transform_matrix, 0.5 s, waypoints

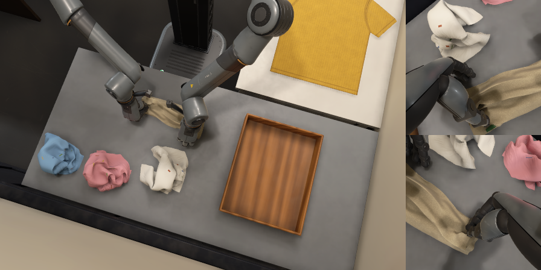R 530 27 39, -51 11 -85, 86 3 -51, 0, tips 15 41 124, 24 48 124, 6 52 126, -13 48 121. L 552 207 45, -46 -13 -88, -89 -2 46, 84, tips 17 4 123, 28 -97 125, 6 -97 124, -17 -97 121. Base. Camera 787 349 1165, -19 -6 -98, -30 95 0
right matrix: 0.031 0.859 -0.512 0.530 0.994 0.027 0.106 0.027 0.105 -0.512 -0.853 0.039; gripper: 0.000; thumb: 0.015 0.041 0.124; index: 0.024 0.048 0.124; middle: 0.006 0.052 0.126; ring: -0.013 0.048 0.121
left matrix: 0.073 -0.886 -0.458 0.552 -0.992 -0.015 -0.129 0.207 0.108 0.463 -0.880 0.045; gripper: 0.084; thumb: 0.017 0.004 0.123; index: 0.028 -0.097 0.125; middle: 0.006 -0.097 0.124; ring: -0.017 -0.097 0.121
base: 0.000 0.000 0.000

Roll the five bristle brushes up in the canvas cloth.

right matrix: 0.031 0.859 -0.512 0.529 0.994 0.027 0.106 0.027 0.105 -0.512 -0.853 0.046; thumb: 0.020 0.071 0.111; index: 0.023 0.032 0.116; middle: 0.006 0.042 0.121; ring: -0.012 0.048 0.121
left thumb: 0.017 0.003 0.124; middle: 0.006 -0.097 0.125; ring: -0.018 -0.098 0.121
